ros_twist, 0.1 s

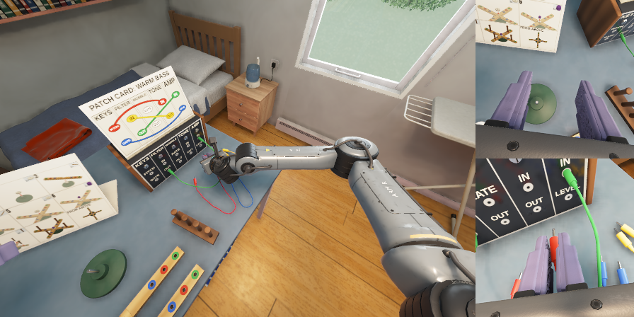R 657 -126 117, 82 9 -57, 11 -99 0, 11. L 459 328 355, 64 -8 -77, -12 -99 1, 50. Base. Camera 224 -36 688, 51 -29 -81, -49 -87 0

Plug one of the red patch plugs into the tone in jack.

right_twist: {linear: {x: 0.140, y: 0.047, z: -0.005}, angular: {x: 0.04, y: 0.00, z: 0.66}}
right_gripper: {position: 0.000}
left_twist: {linear: {x: 0.000, y: 0.000, z: 0.000}, angular: {x: 0.00, y: 0.00, z: 0.00}}
left_gripper: {position: 0.050}
cmd_vel: {linear: {x: 0.000, y: 0.000}, angular: {z: 0.00}}
